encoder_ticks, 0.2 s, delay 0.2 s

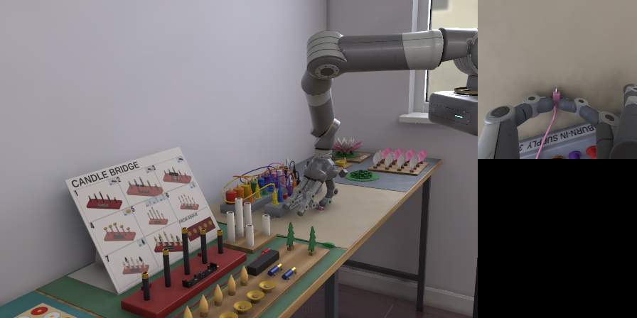R joints 8 86 -52 104 -62 -65 51, 382 -374 10, 8 4 -100, 84 53 9, 6, tips 0 -17 157, 30 119 162, 0 12 158, -30 128 154. Torso joints 919. Base. Camera 798 1182 570, -9 -97 -23, -99 10 -4
2138,3023,1457,3230,1339,1303,2627,6,0,-17,157,30,119,162,0,12,158,-30,128,154,919,0,0,2048

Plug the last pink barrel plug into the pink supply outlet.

2119,2985,1424,3236,1261,1262,2692,0,0,-13,155,30,107,170,0,7,157,-30,112,168,917,0,0,2048
